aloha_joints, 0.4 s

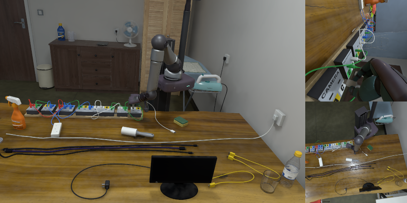R joints 58 54 -4 123 101 -53 -64, 30 -310 855, -65 30 -70, -42 -91 0, 5, tips 16 33 124, 16 61 125, 6 45 63, -10 43 56, -22 42 51. Torso joints 736. Base. Camera 1432 -1001 1647, -77 47 -43, 49 87 7
[1.006, 0.935, -0.075, 2.153, 1.766, -0.931, -1.121, 0.05, 0.016, 0.033, 0.124, 0.016, 0.061, 0.125, 0.006, 0.045, 0.063, -0.010, 0.043, 0.056, -0.022, 0.042, 0.051, 0.736, 0.000, 0.000, 0.000]

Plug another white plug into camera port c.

[1.003, 0.936, -0.074, 2.158, 1.765, -0.931, -1.113, 0.00, 0.016, 0.039, 0.123, 0.017, 0.055, 0.123, 0.006, 0.045, 0.063, -0.010, 0.043, 0.056, -0.021, 0.041, 0.052, 0.736, 0.000, 0.000, 0.000]
